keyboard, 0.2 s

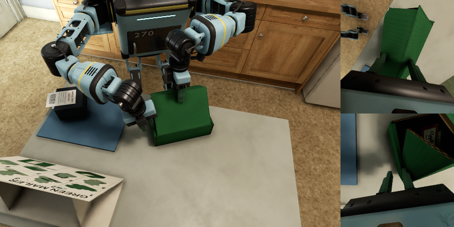R -60 739 476, 25 97 7, 93 -26 25, 26. L 52 652 573, 3 100 -8, 26 -9 -96, 61. Base. Camera 1714, 3 81 59, 100 -3 0

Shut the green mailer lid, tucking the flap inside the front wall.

R> x1 L> f17 w1 k7 l2 x1
